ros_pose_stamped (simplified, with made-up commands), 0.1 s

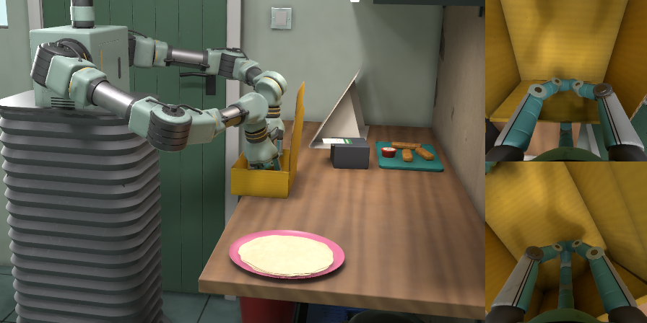R 561 -16 17, 17 28 -95, 51 -84 -15, 0, tips 0 -7 146, 5 2 146, -4 2 145. L 539 138 27, 0 -4 -100, -84 -55 2, 7, tips 0 10 145, 4 2 143, -17 -10 142. Base. Camera 807 -1656 558, -18 94 -28, 98 20 2
right_pose: {position: {x: 0.5614, y: -0.0164, z: 0.0167}, orientation: {x: -0.953, y: -0.255, z: -0.120, w: 0.113}}
right_gripper: {position: 0.0000}
right_thumb: {thumb_x: 0.0000, thumb_y: -0.0066, thumb_z: 0.1464}
right_index: {index_x: 0.0055, index_y: 0.0016, index_z: 0.1463}
right_middle: {middle_x: -0.0044, middle_y: 0.0020, middle_z: 0.1455}
left_pose: {position: {x: 0.5394, y: 0.1384, z: 0.0270}, orientation: {x: 0.879, y: -0.476, z: 0.010, w: 0.017}}
left_gripper: {position: 0.0073}
left_thumb: {thumb_x: 0.0000, thumb_y: 0.0102, thumb_z: 0.1454}
left_index: {index_x: 0.0041, index_y: 0.0024, index_z: 0.1432}
left_middle: {middle_x: -0.0171, middle_y: -0.0102, middle_z: 0.1416}
base: {forward: 0.0000, left: 0.0000, turn_left: 0.000}

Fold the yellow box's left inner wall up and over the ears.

right_pose: {position: {x: 0.5591, y: -0.0201, z: 0.0035}, orientation: {x: -0.954, y: -0.255, z: -0.110, w: 0.111}}
right_gripper: {position: 0.0436}
right_thumb: {thumb_x: 0.0000, thumb_y: 0.0221, thumb_z: 0.1255}
right_index: {index_x: -0.0299, index_y: -0.0176, index_z: 0.1121}
right_middle: {middle_x: 0.0282, middle_y: -0.0161, middle_z: 0.1137}
left_pose: {position: {x: 0.5432, y: 0.1397, z: 0.0241}, orientation: {x: 0.876, y: -0.481, z: 0.005, w: 0.012}}
left_gripper: {position: 0.0010}
left_thumb: {thumb_x: 0.0000, thumb_y: 0.0072, thumb_z: 0.1434}
left_index: {index_x: -0.0004, index_y: 0.0044, index_z: 0.1402}
left_middle: {middle_x: -0.0152, middle_y: -0.0087, middle_z: 0.1401}
base: {forward: 0.0001, left: -0.0002, turn_left: 0.000}
